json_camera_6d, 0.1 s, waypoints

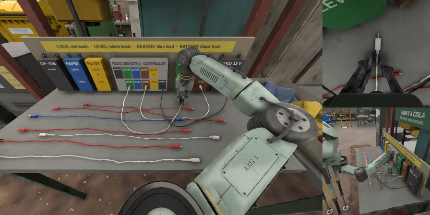R 123 -43 628, 3 69 72, 94 23 -25, 21. Base. Head 0 42. Camera 408, 0 -74 -67
{"arm": {"position": [0.123, -0.043, 0.628], "rotation": [0.338, -0.684, 0.647, 0.941, 0.226, -0.252], "gripper": 0.021}, "base": [0.000, 0.000, 0.000], "head": [0.001, 0.732]}

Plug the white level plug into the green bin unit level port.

{"arm": {"position": [0.131, -0.054, 0.642], "rotation": [0.350, -0.679, 0.645, 0.936, 0.235, -0.261], "gripper": 0.021}, "base": [0.000, 0.000, 0.000], "head": [0.012, 0.728]}
